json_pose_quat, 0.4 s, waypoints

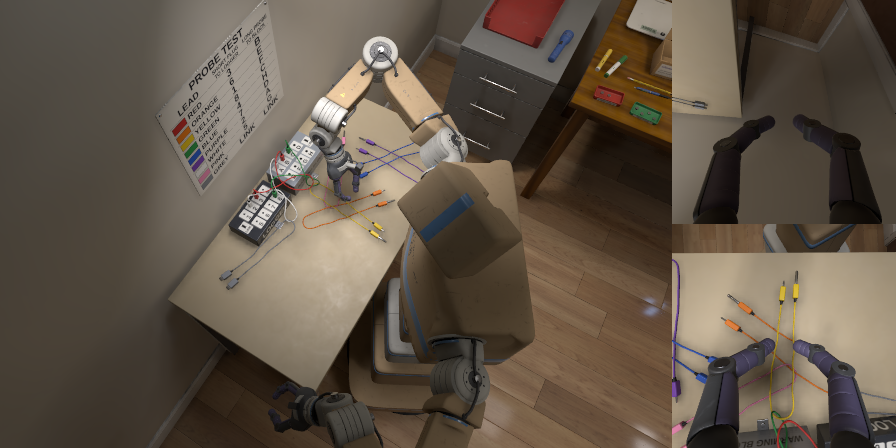R 260 -291 116, -32 27 -91, 56 83 5, 20, tips 0 -19 146, 0 18 146. L 428 320 165, 67 -12 -73, 17 99 -1, 20, tips 0 18 146, 0 -18 147. Base. Camera 257 422 1389, 3 -43 -90, -100 -4 -2
{"right": {"position": [0.260, -0.291, 0.116], "rotation": [0.198, -0.282, -0.935, -0.086], "gripper": 0.020, "thumb": [0.000, -0.019, 0.146], "index": [0.000, 0.018, 0.146]}, "left": {"position": [0.428, 0.320, 0.165], "rotation": [0.364, 0.077, 0.928, -0.035], "gripper": 0.020, "thumb": [0.000, 0.018, 0.146], "index": [0.000, -0.018, 0.147]}, "base": [0.000, 0.000, 0.000]}

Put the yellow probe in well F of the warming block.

{"right": {"position": [0.202, -0.217, 0.044], "rotation": [0.428, -0.274, -0.851, -0.136], "gripper": 0.021}, "left": {"rotation": [0.364, 0.077, 0.928, -0.036], "thumb": [0.000, 0.019, 0.146]}}
